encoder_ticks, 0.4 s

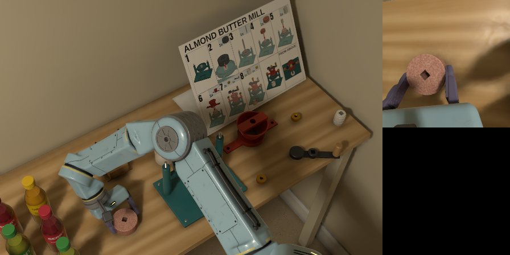R joints 3 63 39 87 -52 91 5, 501 173 823, -56 -11 -82, -18 98 -1, 69. Torso joints 507. Base. Camera -136 358 2062, 51 -35 -79, -55 -83 1
2087,2763,2493,3039,1454,3086,2110,69,507,0,0,2048

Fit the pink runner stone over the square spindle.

2099,2739,2506,3050,1461,3101,2112,60,507,0,0,2048
